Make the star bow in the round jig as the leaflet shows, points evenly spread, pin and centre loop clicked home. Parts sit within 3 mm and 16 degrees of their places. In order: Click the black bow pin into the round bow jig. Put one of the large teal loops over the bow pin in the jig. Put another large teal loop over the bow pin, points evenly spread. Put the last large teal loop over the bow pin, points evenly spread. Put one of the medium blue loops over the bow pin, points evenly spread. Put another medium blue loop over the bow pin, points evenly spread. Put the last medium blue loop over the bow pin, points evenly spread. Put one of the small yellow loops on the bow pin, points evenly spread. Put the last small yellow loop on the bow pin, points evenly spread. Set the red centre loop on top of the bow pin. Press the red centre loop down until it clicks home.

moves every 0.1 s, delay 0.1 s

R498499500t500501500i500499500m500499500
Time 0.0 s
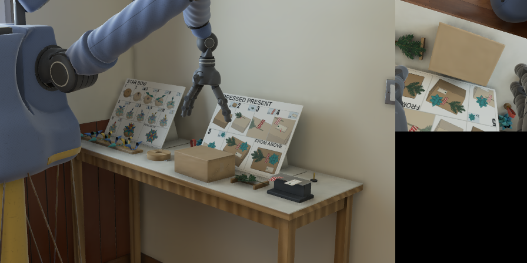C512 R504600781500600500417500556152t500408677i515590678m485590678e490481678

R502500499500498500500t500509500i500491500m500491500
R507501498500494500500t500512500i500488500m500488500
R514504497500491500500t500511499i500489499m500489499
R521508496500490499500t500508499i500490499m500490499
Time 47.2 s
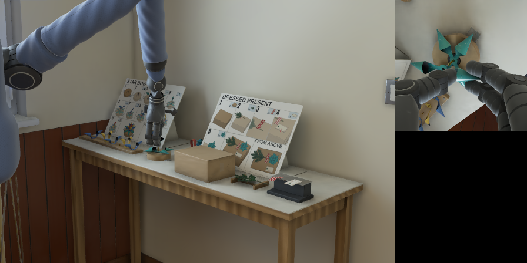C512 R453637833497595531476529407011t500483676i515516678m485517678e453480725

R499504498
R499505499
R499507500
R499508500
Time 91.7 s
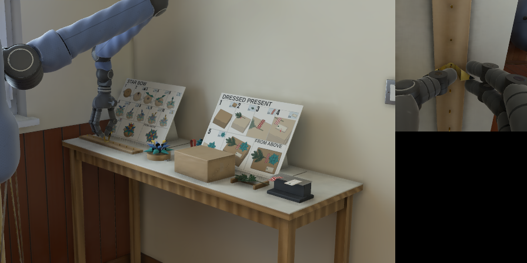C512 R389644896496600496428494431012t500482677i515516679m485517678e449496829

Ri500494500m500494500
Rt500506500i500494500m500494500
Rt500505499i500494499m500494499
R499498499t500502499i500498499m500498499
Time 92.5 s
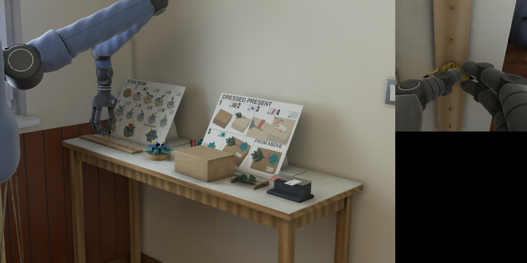C512 R389641896496600496428494431000t500489677i515510678m485510678e450495827

R507466491e514502476
R514466485500499500500e518504469
R521474480500496500500e518506467
R525487476499494499500e513501470
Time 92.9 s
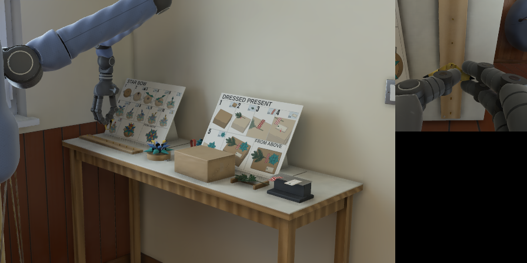C512 R392627893495600497428494431000t500489677i515510678m485510678e455494816

R526496474499494499500e503486471
R528497473499492499500e493469472
R532497470500491499500e495472467
R534498469500490500500e502484464
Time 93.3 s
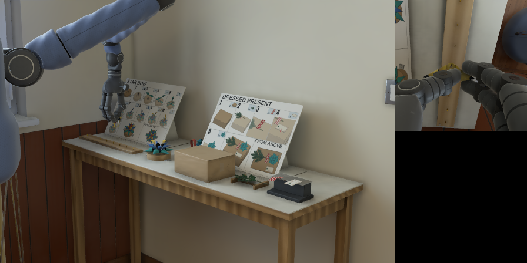C512 R404624883496600496436494424000t500489677i515510678m485510678e457488802

R537499466500488500500e503490462
R539499464500486499500e500487462
R541498461500484499500e496484461
R544498459499483499500e493481461
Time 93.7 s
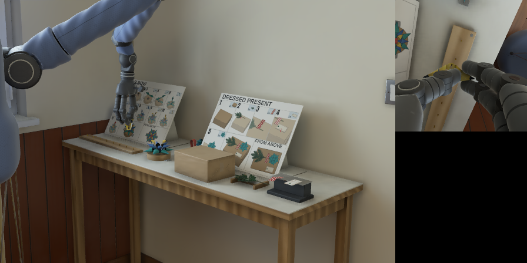C512 R421624868497600496451495413000t500489677i515510678m485510678e457480784

R545498458499483499500e491481463
R545498458500482499500e490482466
R541498461500483500500e490484471
R536499467500484500500
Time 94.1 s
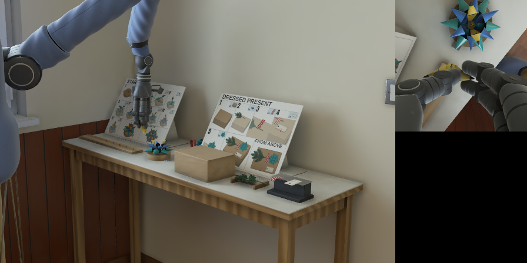C512 R441624850498600495475494403000t500489677i515510678m485510678e453471766

R529501474500486499500
R520508481500489499500
R510514489500491499500
R504513495
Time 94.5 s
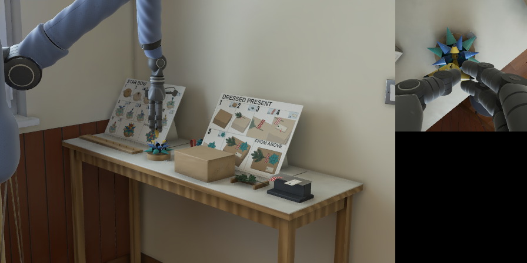C512 R454626839499600495496495400000t500489677i515510678m485510678e450467758

R501509499
R499503500
hold
hold
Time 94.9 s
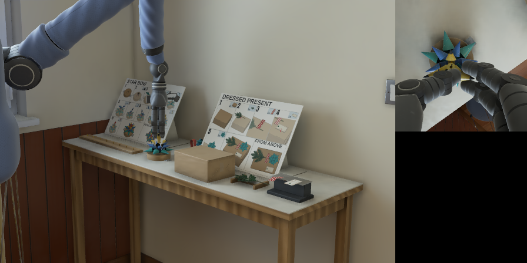C512 R456630838500600494500494400000t500489677i515510678m485510678e452469759

hold
R499500499
R499501499
R498502499501501500500
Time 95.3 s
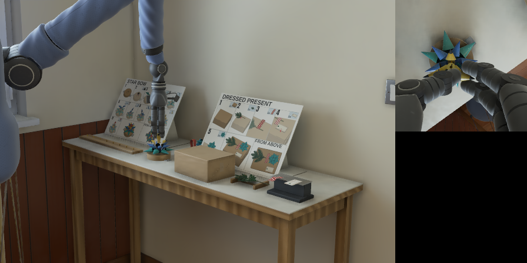C512 R456630837500600494500494400000t500489677i515510678m485510678e452470759

R498503499
R499505499501500499500
R499507499
R499509499
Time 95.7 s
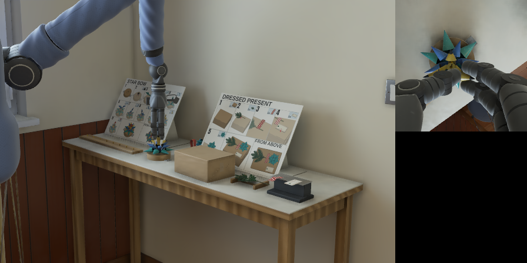C512 R455632838500600495499495400000t500489677i515510678m485510678e453471759

R499509499
R499507499
R499504499
hold
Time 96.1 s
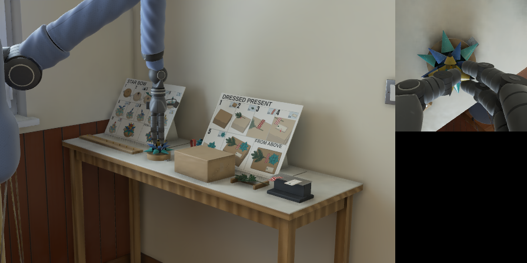C512 R455637837501600496500496400000t500489677i515510678m485510678e455473761

hold
hold
Rt500500499i500501500m500501500
R499498497t500495500i500505500m500506500
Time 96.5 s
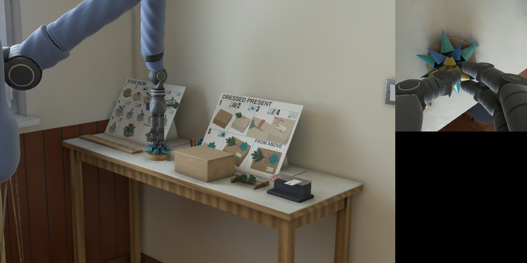C512 R455637837501600496500496400000t500489677i515510678m485510678e455474761

R499498496t500489500i500510500m500510500
R499496496t500488500i500511500m500511500
R499493497t500492500
R499490498
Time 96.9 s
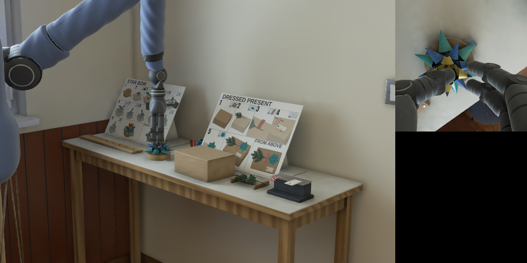C512 R455637836501600496500496400020t500478676i515520678m485520678e454473760

R500484500
R503480502500501500500
R513483509500507500500
R524490517501515500500
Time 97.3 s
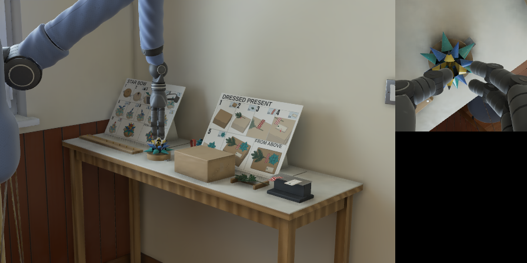C512 R457630837501600496498496400024t500476676i515522678m485523678e452469758

R534497524501520500500
R540501528501523500500
R541502530501526499500
R541501530502527499500
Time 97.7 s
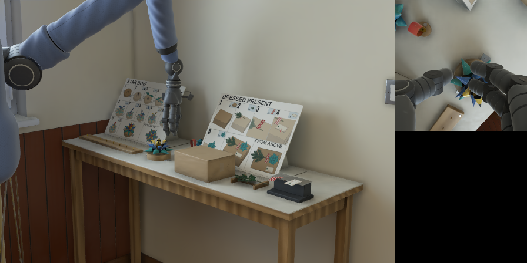C512 R472630848499600497466497406024t500476676i515522678m485523678e455474762

R538500527502526499500
R532502522501523498500
R522508516501519498500
R514513510501514499500
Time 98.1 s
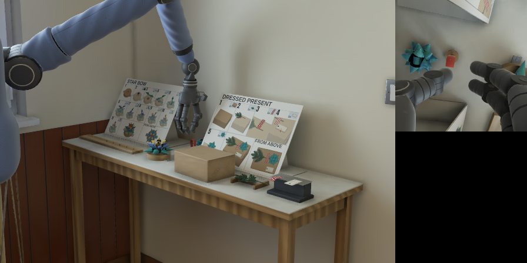C512 R488631860499600499434499425024t500476676i515522678m485523678e461484769

R506512504501507499500
R501509501
hold
R499499499
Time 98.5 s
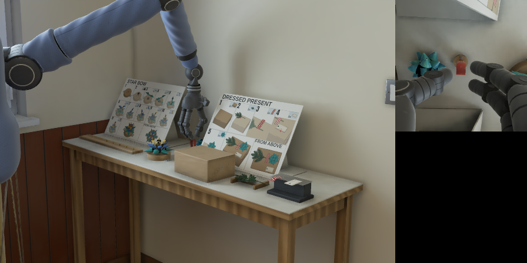C512 R491637862500600499427499432024t500476676i515522678m485523678e464490771

hold
hold
R499501499
R499503499
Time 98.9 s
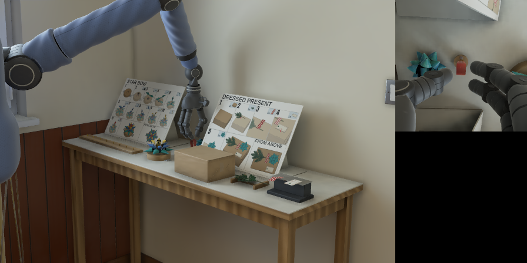C512 R491637862500600500427500431024t500476676i515522678m485523678e464490771

R499506499500499500500
R498508499
R498509499
R499507499
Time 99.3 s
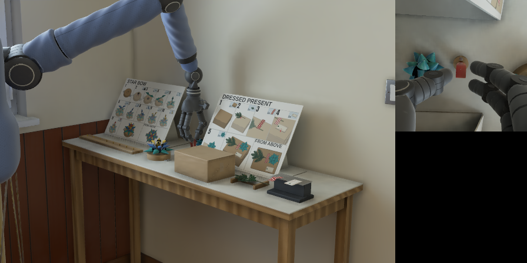C512 R491641862500600500428500431024t500476676i515522678m485523678e465492772

R500505499
R500502499
hold
hold
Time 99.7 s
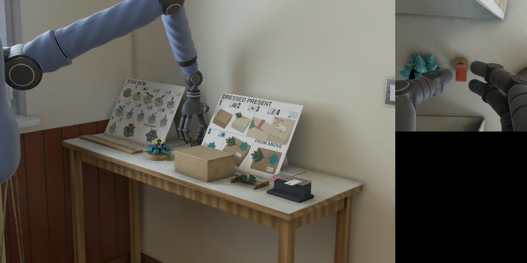C512 R491643862500600500428500431024t500476676i515522678m485523678e466493773

Rt500504500i500496500m500496500
Rt500505500i500495500
Rt500505500i500495500m500496500
Rt500505500i500495500m500495500
Rt500505500i500495500
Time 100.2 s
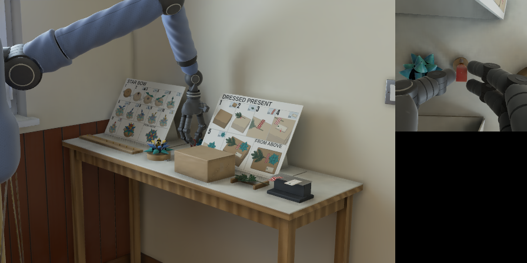C512 R491643862500600500428500431015t500481676i515518678m485519678e466493773

Rt500499500i500495500m500495500
Rt500502499i500498499m500499499
R499499499i500499499
R499498499i500500499
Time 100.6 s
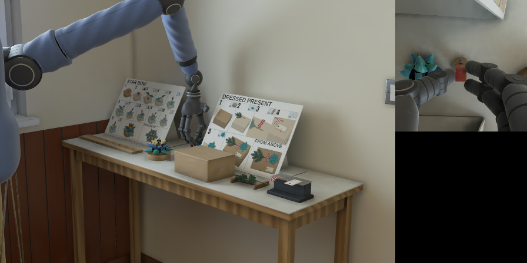C512 R491643862500600500428500431012t500481677i515515678m485516678e466493773

R499493499
R499486499
R499476498
R498468498
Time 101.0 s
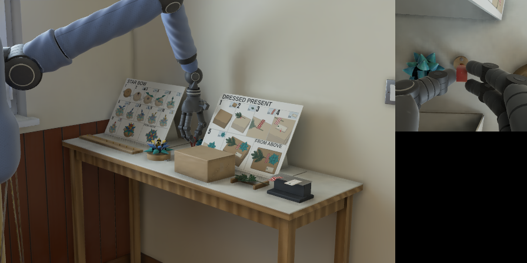C512 R491639862500600500428500431012t500482677i515516678m485517678e465492772

R492460495
R483458490500499500500
R466468480
R451483471
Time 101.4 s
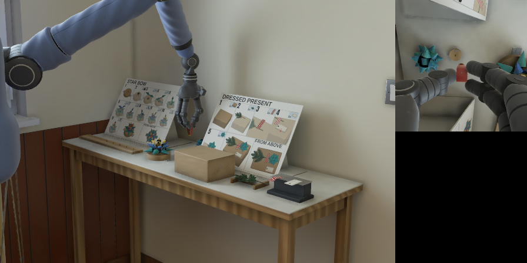C512 R486623859501600500428501430012t500482677i515516678m485517678e460482766

R447494468
R450499470500499501500
R455502474
R464504479
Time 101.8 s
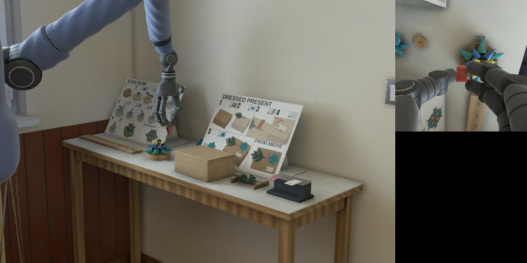C512 R463621846501600501429501429012t500482677i515516678m485517678e455475753

R477512487
R488519493
R496518498
R499511499
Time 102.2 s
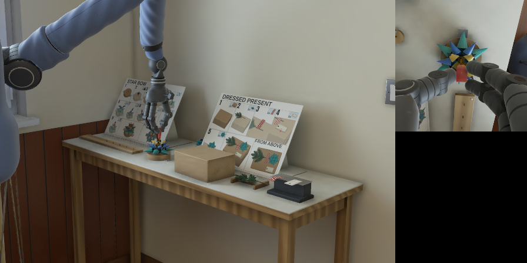C512 R455627841500600500429501429012t500482677i515516678m485517678e456476750

R499504499
R498500499500499500500
hold
hold
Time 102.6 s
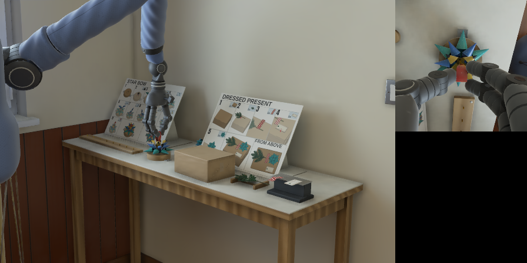C512 R455629841500600500430500429012t500482677i515516678m485517678e457478752

R500499500499501500500
R500500500498503500500
R500501500
R500502501499501500500
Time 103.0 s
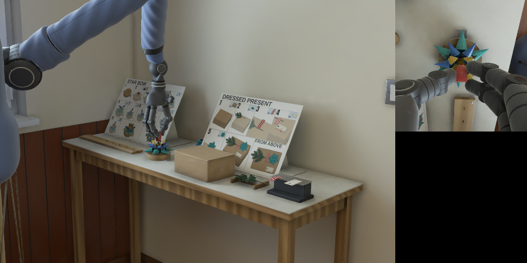C512 R455630841500600498428499430012t500482677i515516678m485517678e457478753

R500504501
R500505500
R499504499
R499502499
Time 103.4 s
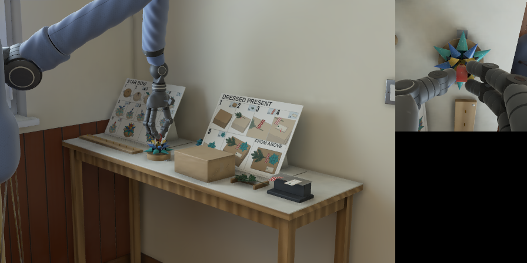C512 R455632842500600497428498431012t500482677i515516678m485517678e458479755

hold
R499499499
R499499499
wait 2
Rt500501500i500499500m500499500
Rt500499500i500501500m500501500
R499498499t500498500i500502500m500502500
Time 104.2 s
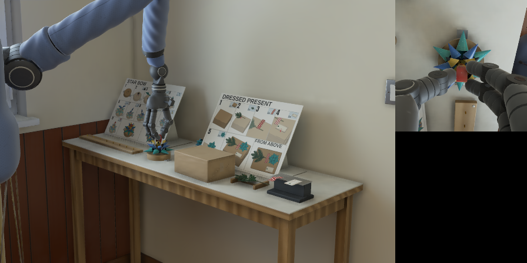C512 R455633842500600498428498431012t500482677i515516678m485517678e459480756

Rt500496500i500504500m500504500
Rt500495500i500505500m500505500
Rm500503500
hold
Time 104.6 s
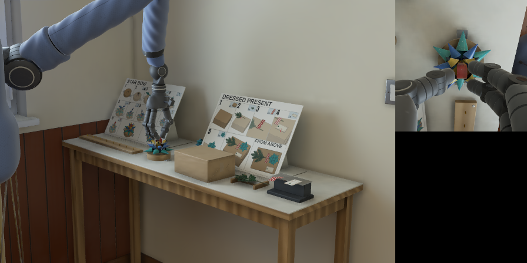C512 R455633842500600498428498431020t500478677i515520678m485521678e459480756

hold
hold
R499497499
R499496499
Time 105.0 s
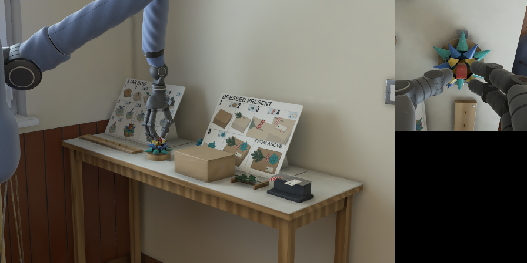C512 R455633842500600498428498431024t500476677i515522678m485522678e459480756

R499494499
R497493498
R495492495501501500500
R492494492
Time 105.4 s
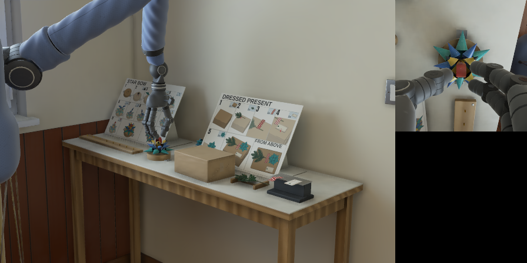C512 R455631842500600497428498431024t500476677i515522678m485522678e458479755

R490496490501500500500
R491499491501500500500
R494499494501500500500
hold
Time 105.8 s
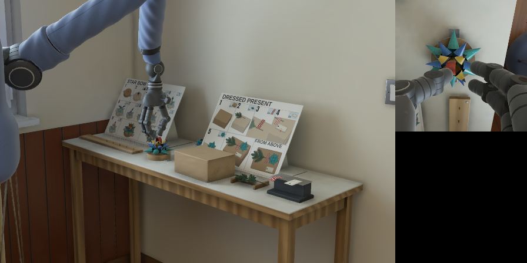C512 R452630838500600499427500431024t500476677i515522678m485522678e457477751

hold
hold
hold
R499500499
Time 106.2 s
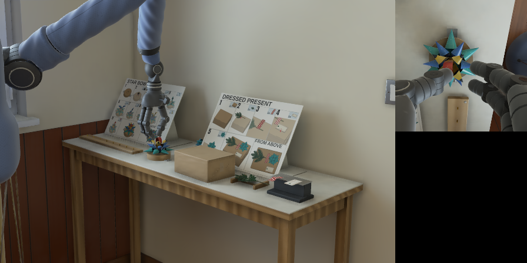C512 R451630838500600500427500431024t500476677i515522678m485522678e456477750

R499502499
R499504499
R498505499
R498507498
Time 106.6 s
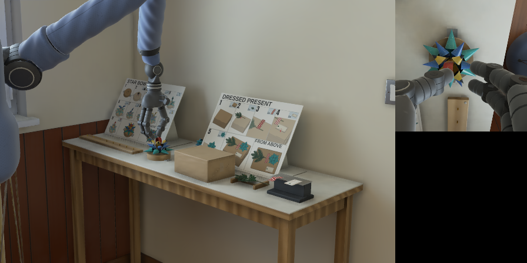C512 R451631838500600500427500431022t500478676i515522678m485522678e457477750

R498510497t500497501
R498511497
R497513497499500501500t500495503
R497513497
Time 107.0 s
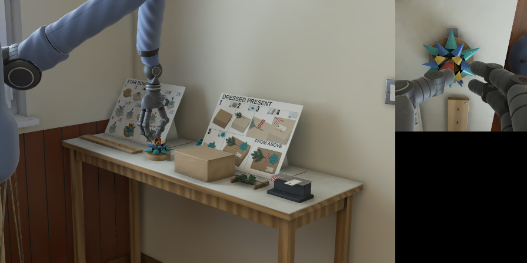C512 R451632838501600502427502431021t500479674i515522678m485522678e457478750

Rt500494504
R499508498
R499504499t500493505
R500499499
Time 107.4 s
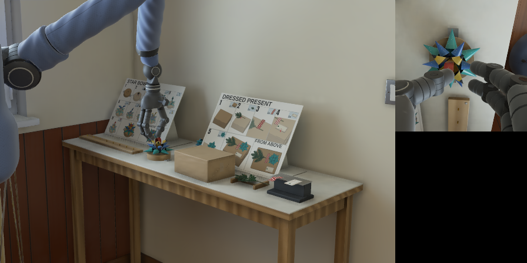C512 R451632838502600502427503431022t500478675i515522678m485522678e457478749

R500495499t500493504
R499495500
Rt500498501
Rt500503498
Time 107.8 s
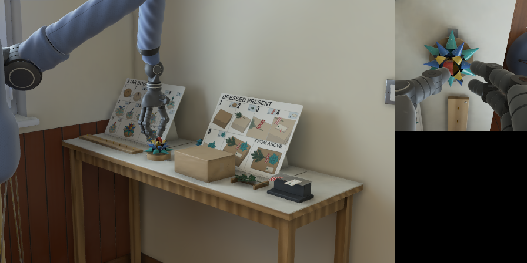C512 R451630838500600500427500431028t500471679i515522678m485522678e456477749

Rt500504498
R499498499t500501498i500503500m500503500
R499495499t500491499i500511500m500511500
R499490499t500482499i500519500m500519500
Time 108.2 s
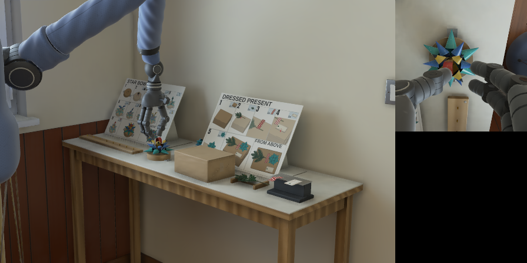C512 R451630838500600500427500431028t500474677i515524678m485524678e456477750

R497483499t500476500i500524500m500524501
R495477499t500477500i500523500m500523500
R493474497
R490472497
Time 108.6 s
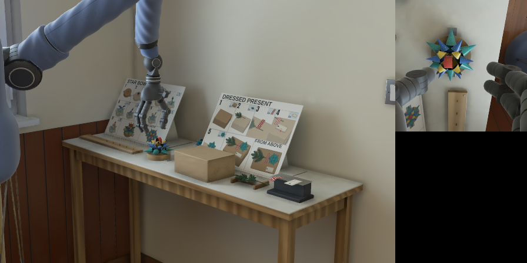C512 R450622838500600500427500431081t500447677i515550679m485550678e453473747

R489475497
R491481497
R494487498m500501500
R496491499
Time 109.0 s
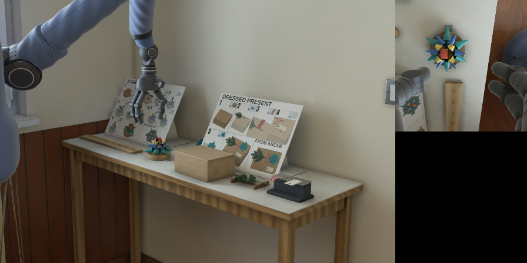C512 R446613836500600500427500431089t500443677i515555678m485555678e449468742

hold
R498499499
hold
hold
